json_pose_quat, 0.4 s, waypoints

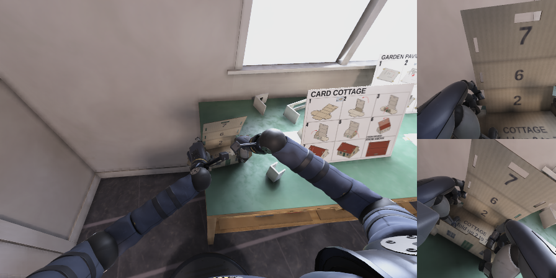R 485 -196 36, -7 13 -99, 99 9 -6, 0, tips 19 40 102, 19 55 104, 6 44 66, -10 42 59, -21 41 53. L 560 -87 13, 48 -43 -76, -86 -38 -33, 36, tips 18 -11 109, 15 -80 110, 6 -43 74, -10 -40 66, -22 -39 59. Base. Head -10 49. Camera 126 -13 590, 65 -12 -75, -18 -98 0
{"right": {"position": [0.485, -0.196, 0.036], "rotation": [0.070, -0.676, -0.734, -0.026], "gripper": 0.000, "thumb": [0.019, 0.040, 0.102], "index": [0.019, 0.055, 0.104], "middle": [0.006, 0.044, 0.066], "ring": [-0.010, 0.042, 0.059], "little": [-0.021, 0.041, 0.053]}, "left": {"position": [0.560, -0.087, 0.013], "rotation": [0.035, 0.757, -0.555, 0.342], "gripper": 0.036, "thumb": [0.018, -0.011, 0.109], "index": [0.015, -0.080, 0.110], "middle": [0.006, -0.043, 0.074], "ring": [-0.010, -0.040, 0.066], "little": [-0.022, -0.039, 0.059]}, "base": [0.000, 0.000, 0.000], "head": [-0.177, 0.850]}

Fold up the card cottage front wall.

{"right": {"position": [0.484, -0.197, 0.036], "rotation": [0.065, -0.675, -0.734, -0.023], "thumb": [0.019, 0.051, 0.098], "index": [0.021, 0.045, 0.101], "middle": [0.006, 0.045, 0.064]}, "left": {"position": [0.560, -0.087, 0.006], "rotation": [0.031, 0.756, -0.559, 0.339], "gripper": 0.041, "thumb": [0.014, -0.005, 0.108], "little": [-0.022, -0.039, 0.060]}}
